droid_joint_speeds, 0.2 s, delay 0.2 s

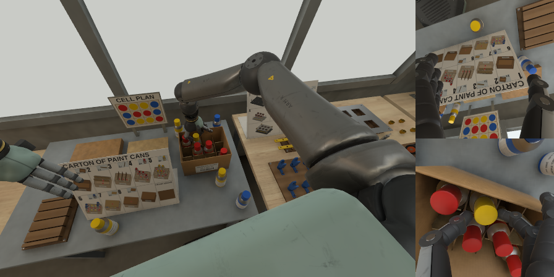R joints 92 10 -127 65 -59 11 -137, 637 -141 147, 6 -9 -99, 27 -96 10, 35, tips 0 -27 145, 23 84 142, 0 26 146, -23 86 142. L joints 135 60 -131 121 -80 19 25, 440 341 375, -1 0 -100, 50 86 -1, 126, tips 0 76 145, 23 -74 147, 0 -74 147, -23 -74 147. Torso joints 864. Base. Camera 127 -24 803, 57 -21 -79, -34 -94 0

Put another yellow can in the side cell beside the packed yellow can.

[0.26, 0.23, 0.16, 0.48, -0.23, -0.05, 0.32, 0.64, 0.000, 0.000, 0.000, 0.000, 0.020, -0.018, 0.000, 0.000, 0.000, 0.000, -0.004, 0.005, 0.00, 0.00, 0.00, 0.00, 0.00, 0.00, 0.00, 0.00, 0.000, 0.000, 0.000, 0.000, 0.000, 0.000, 0.000, 0.000, 0.000, 0.000, 0.000, 0.000, -0.001, 0.000, 0.000, 0.00]
